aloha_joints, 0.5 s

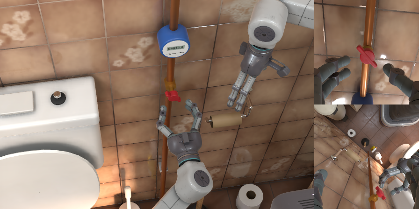R joints 36 114 -17 116 -66 92 107, 369 -428 1113, 0 0 -100, 0 100 0, 126, tips 0 -75 146, 12 74 147, -12 74 147. L joints 73 -8 -110 74 -41 -50 30, 528 -346 956, 71 -70 0, 70 71 -3, 53, tips 0 36 146, 12 -35 147, -12 -35 147. Torso joints 233. Camera 138 339 2200, 30 -45 -84, -82 -58 2
[1.274, -0.132, -1.920, 1.295, -0.711, -0.866, 0.532, 0.42, 0.000, 0.036, 0.146, 0.012, -0.035, 0.147, -0.012, -0.035, 0.147, 0.626, 1.983, -0.293, 2.026, -1.146, 1.606, 1.874, 1.00, 0.000, -0.075, 0.146, 0.012, 0.074, 0.147, -0.012, 0.074, 0.147, 0.233]

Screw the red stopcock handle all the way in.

[1.278, -0.212, -1.897, 1.119, -0.729, -0.752, 0.606, 0.27, 0.000, 0.025, 0.146, 0.012, -0.025, 0.147, -0.012, -0.025, 0.147, 0.626, 1.983, -0.293, 2.026, -1.145, 1.606, 1.874, 1.00, 0.000, -0.075, 0.146, 0.012, 0.074, 0.147, -0.012, 0.074, 0.147, 0.233]
